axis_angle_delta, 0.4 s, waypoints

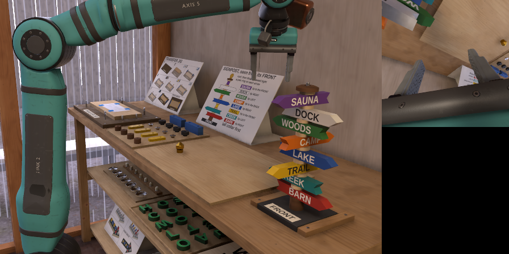R 556 -314 1157, 26 22 -94, -65 76 -1, 74. Camera -241 -982 1288, 61 75 -26, 78 -62 1

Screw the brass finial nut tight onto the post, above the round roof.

position: 0.6 12.0 -5.7; rotation: -0.37 0.44 0.82 10.4; gripper: 6.9
